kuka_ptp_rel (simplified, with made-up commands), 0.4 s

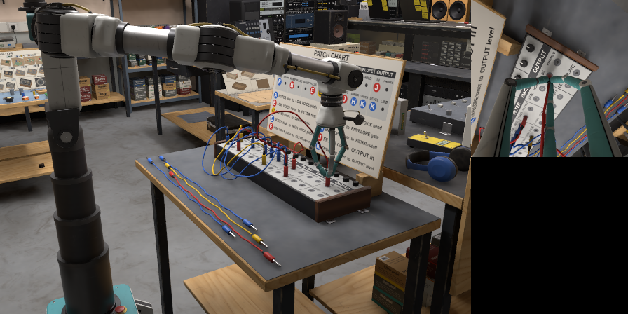R joints 85 36 -107 38 -77 74 -5, 694 -370 102, 0 0 -100, -100 -10 0, 4, tips 0 -9 199, 6 4 199, -7 6 199. Torso joints 452. Base. Camera -19 -1447 607, 34 88 -34, 93 -37 -2

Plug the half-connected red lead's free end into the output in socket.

PTP_REL {A1 1.33, A2 0.97, A3 -0.06, A4 2.09, A5 -0.44, A6 0.74, A7 1.10}
GRIP(22.7)
SET_thumb({thumb_x 0.0, thumb_y -17.5, thumb_z 2.6})
SET_index({index_x 19.4, index_y 11.0, index_z 3.5})
SET_middle({middle_x -18.2, middle_y 10.2, middle_z 3.5})
